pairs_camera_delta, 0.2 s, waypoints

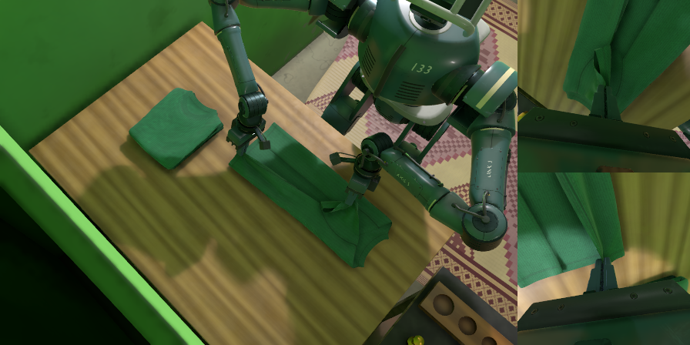R -51 -66 1416, -17 53 83, -68 55 -49, 2. L 253 75 1315, -17 66 73, 43 -62 66, 2. Base. Camera 1304, 3 -41 -91

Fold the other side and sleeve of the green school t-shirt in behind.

R: position x=-4 y=+1 z=-7 rotation rx=+0.0 ry=+0.0 rz=-0.1 grip=-2 | L: position x=-9 y=+1 z=-23 rotation rx=+0.2 ry=+0.2 rz=+0.0 grip=-1 | base forward=+0 left=+0 turn_left=+0.0
